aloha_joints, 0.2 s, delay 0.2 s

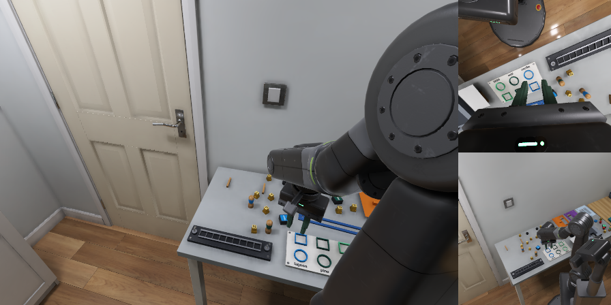R joints -52 14 111 0 55 41, 308 212 986, 0 -1 -100, -19 98 -1, 28. Torso joints 447. Base. Camera -107 64 1506, 58 58 -57, 71 -71 0
[-0.912, 0.239, 1.944, -0.007, 0.961, 0.721, 0.25, 0.447, 0.000, 0.000, 0.000]

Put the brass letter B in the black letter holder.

[-0.930, 0.246, 1.937, 0.001, 0.958, 0.730, 0.25, 0.447, 0.000, 0.000, 0.000]
